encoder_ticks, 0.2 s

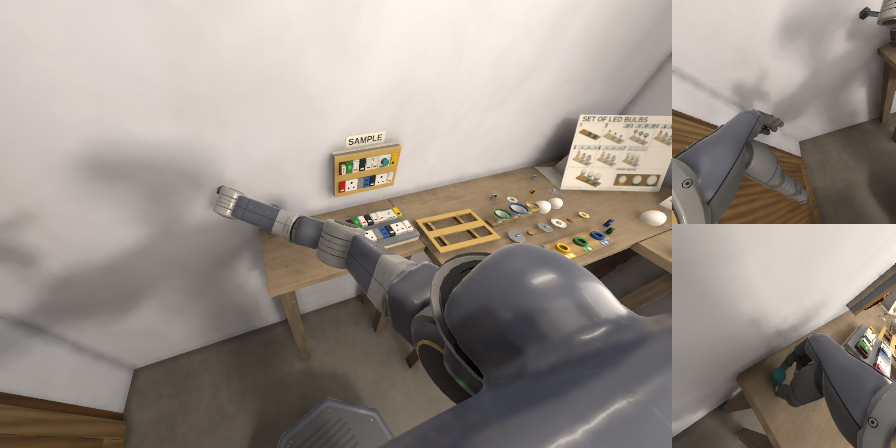R joints 1 67 -57 37 13 -92 105, 679 -176 23, 11 3 -99, 26 -97 0, 8, tips 15 31 124, 15 64 126, 6 44 67, -9 40 59, -21 40 54. L joints 83 93 -46 114 92 -97 32, 390 323 314, 0 0 -100, -100 0 0, 96, tips 15 12 123, 21 -106 124, 4 -106 125, -13 -107 122, -28 -104 102. Torso joints 523. Base. Head -35 45. Camera 101 -45 587, 58 -41 -70, -57 -82 0
2064,2815,1401,2464,2196,997,3246,8,15,31,124,15,64,126,6,44,67,-9,40,59,-21,40,54,2993,3109,1525,3347,3091,941,2409,96,15,12,123,21,-106,124,4,-106,125,-13,-107,122,-28,-104,102,523,0,0,2048,1654,2555

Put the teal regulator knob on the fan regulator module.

2085,2838,1383,2504,2223,958,3240,0,17,48,119,17,47,120,6,44,64,-10,41,57,-21,41,52,2993,3110,1526,3346,3092,940,2409,96,15,12,123,21,-106,124,4,-106,125,-13,-107,122,-28,-104,102,522,0,0,2048,1655,2555
